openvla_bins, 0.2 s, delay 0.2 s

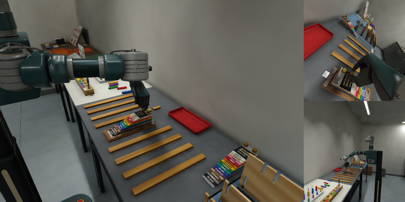R -42 33 949, 0 89 46, 52 40 -76, 4, tips 16 33 125, 16 60 125, 7 45 63, -10 43 56, -22 42 51. Base. Camera 598, 0 -88 -47

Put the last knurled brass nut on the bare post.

127 129 130 128 128 128 0 128 128 128 128 128 128 128 128 128 128 128 128 128 128 128 128 128 128
